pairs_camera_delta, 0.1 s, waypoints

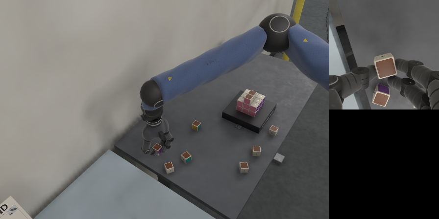R -27 167 1192, 7 68 73, 81 -46 35, 20, tips 0 -22 176, 15 25 179, -15 16 176. Base. Camera 1013, -8 -71 -70

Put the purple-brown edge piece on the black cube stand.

position x=+45 y=-36 z=-9 rotation rx=-0.1 ry=+0.1 rz=-0.4 grip=-15 thumb thumb_x=+0 thumb_y=+7 thumb_z=-2 index index_x=+0 index_y=-11 index_z=-3 middle middle_x=+0 middle_y=+1 middle_z=+0 | base forward=+0 left=+0 turn_left=+0.0
